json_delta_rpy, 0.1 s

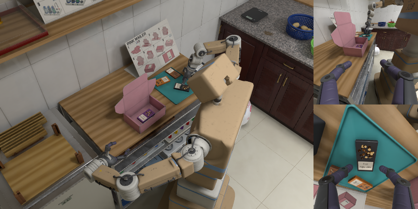R 341 -457 57, 31 5 -95, -15 99 0, 65, tips 0 -40 146, 0 41 147. L 420 244 167, -10 -95 -31, -99 10 0, 70, tips 0 44 146, 0 -43 147. Base. Camera -117 958 1484, 28 -60 -75, -91 -42 0

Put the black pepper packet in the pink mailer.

{"right": {"position": {"x": 0.1, "y": -0.9, "z": -8.4}, "grip": 0.42, "index": {"index_x": 0.0, "index_y": -4.3, "index_z": 0.0}}}
